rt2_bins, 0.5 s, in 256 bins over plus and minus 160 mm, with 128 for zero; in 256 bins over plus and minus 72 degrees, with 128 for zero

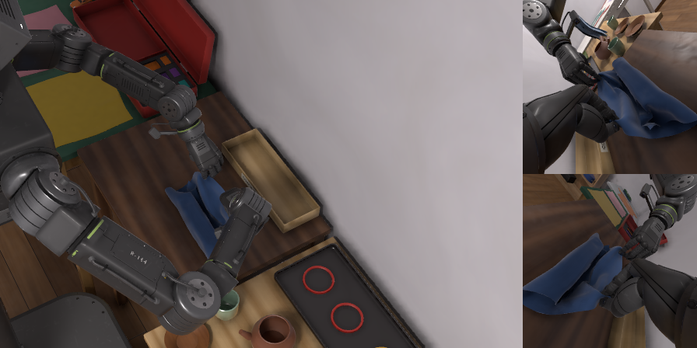R 486 -165 879, 18 1 -98, 5 100 2, 0, tips 12 27 104, 17 36 103, 3 34 104, -11 38 102, -23 40 92. L 489 -25 880, 18 -1 -98, -1 100 -1, 0, tips 12 -30 103, 18 -38 104, 3 -35 103, -11 -38 102, -23 -40 92. Base. Camera -61 -1050 2373, 35 51 -79, 85 -52 5

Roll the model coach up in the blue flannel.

0 71 129 133 127 120 128 254 128 128 128 128 128 128 128 128 128 128 128 128 128 128 128 70 130 133 128 120 129 255 128 128 128 128 128 128 128 128 128 128 128 128 128 128 128 128 128 128
